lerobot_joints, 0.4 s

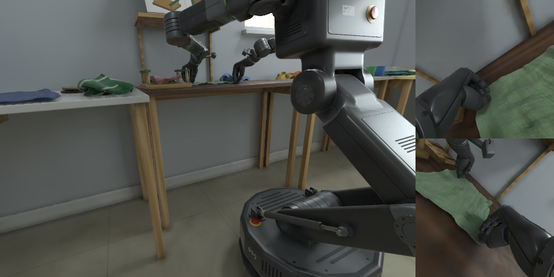R joints 93 29 -101 107 -153 63 -96, 567 -20 798, 26 8 -96, 93 25 27, 4, tips 16 37 124, 21 56 126, 4 56 125, -13 57 122, -28 59 109. L joints 89 33 -91 74 35 -52 69, 729 205 798, 27 3 -96, -96 -11 -27, 6, tips 15 -36 124, 21 -57 126, 4 -57 125, -13 -57 122, -28 -59 109. Torso joints 184. Base. Camera -452 625 848, 87 -38 -32, -41 -91 -3
{"right_j1.pos": 93.3, "right_j2.pos": 28.8, "right_j3.pos": -100.8, "right_j4.pos": 107.4, "right_j5.pos": -153.3, "right_j6.pos": 62.8, "right_j7.pos": -95.9, "right_grip.pos": 4, "right_thumb_x.pos": 16.3, "right_thumb_y.pos": 37.3, "right_thumb_z.pos": 124.3, "right_index_x.pos": 20.8, "right_index_y.pos": 56.1, "right_index_z.pos": 125.8, "right_middle_x.pos": 4.1, "right_middle_y.pos": 56.2, "right_middle_z.pos": 125.2, "right_ring_x.pos": -12.7, "right_ring_y.pos": 56.7, "right_ring_z.pos": 121.6, "right_little_x.pos": -27.8, "right_little_y.pos": 59.2, "right_little_z.pos": 109.2, "left_j1.pos": 89.1, "left_j2.pos": 33.3, "left_j3.pos": -90.7, "left_j4.pos": 74.3, "left_j5.pos": 35.0, "left_j6.pos": -52.0, "left_j7.pos": 68.7, "left_grip.pos": 6, "left_thumb_x.pos": 15.5, "left_thumb_y.pos": -36.0, "left_thumb_z.pos": 124.3, "left_index_x.pos": 21.0, "left_index_y.pos": -56.5, "left_index_z.pos": 125.7, "left_middle_x.pos": 4.2, "left_middle_y.pos": -56.6, "left_middle_z.pos": 125.4, "left_ring_x.pos": -12.8, "left_ring_y.pos": -57.0, "left_ring_z.pos": 122.0, "left_little_x.pos": -27.8, "left_little_y.pos": -59.4, "left_little_z.pos": 109.1, "t1.pos": 183.9, "forward.pos": 0.0, "left.pos": 0.0, "turn_left.pos": 0.0}

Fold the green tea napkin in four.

{"right_j1.pos": 93.0, "right_j2.pos": 28.7, "right_j3.pos": -101.1, "right_j4.pos": 107.2, "right_j5.pos": -153.5, "right_j6.pos": 62.8, "right_j7.pos": -95.8, "right_grip.pos": 12, "right_thumb_x.pos": 16.2, "right_thumb_y.pos": 29.3, "right_thumb_z.pos": 126.2, "right_index_x.pos": 20.8, "right_index_y.pos": 56.1, "right_index_z.pos": 125.8, "right_middle_x.pos": 4.1, "right_middle_y.pos": 56.3, "right_middle_z.pos": 125.3, "right_ring_x.pos": -12.7, "right_ring_y.pos": 56.7, "right_ring_z.pos": 121.7, "right_little_x.pos": -27.8, "right_little_y.pos": 59.2, "right_little_z.pos": 109.2, "left_j1.pos": 89.0, "left_j2.pos": 33.1, "left_j3.pos": -90.4, "left_j4.pos": 71.1, "left_j5.pos": 36.1, "left_j6.pos": -49.7, "left_j7.pos": 66.3, "left_grip.pos": 5, "left_thumb_x.pos": 13.5, "left_thumb_y.pos": -37.0, "left_thumb_z.pos": 124.8, "left_index_x.pos": 20.9, "left_index_y.pos": -56.5, "left_index_z.pos": 125.7, "left_middle_x.pos": 4.2, "left_middle_y.pos": -56.4, "left_middle_z.pos": 125.5, "left_ring_x.pos": -12.8, "left_ring_y.pos": -57.0, "left_ring_z.pos": 122.0, "left_little_x.pos": -27.8, "left_little_y.pos": -59.3, "left_little_z.pos": 109.1, "t1.pos": 183.6, "forward.pos": 0.1, "left.pos": 0.1, "turn_left.pos": 0.0}
